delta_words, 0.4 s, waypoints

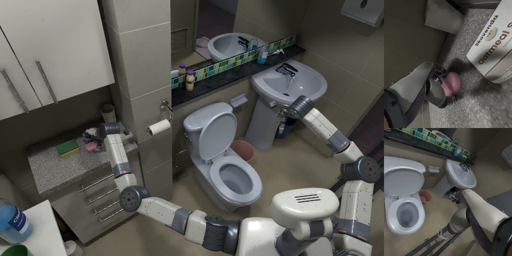R 467 792 805, 0 100 0, 23 0 97, 96, tips 15 -12 123, 21 106 124, 4 106 125, -13 107 122, -28 104 102. L -449 971 773, -42 88 -23, 52 2 -85, 51, tips 15 -12 124, 21 -77 125, 4 -78 125, -13 -72 122, -28 -73 110. Camera 988, 4 72 69, 100 -5 0

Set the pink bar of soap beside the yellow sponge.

R right 0 L right 0 open 13t500508500i500491500m500491500r500488500l500489500
